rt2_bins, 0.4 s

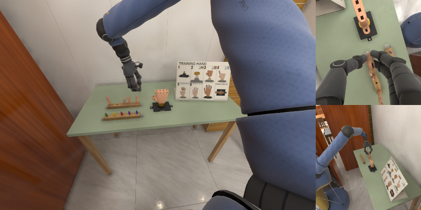R 800 -114 175, -5 -25 -97, -83 55 -10, 6, tips 0 -13 175, 15 13 177, -15 18 177. Base. Head -18 39. Camera 138 -30 562, 73 -24 -64, -32 -95 0

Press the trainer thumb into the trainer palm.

0 107 72 126 128 128 128 255 128 128 128 128 128 128 128 128 128 128 128 128 128 128
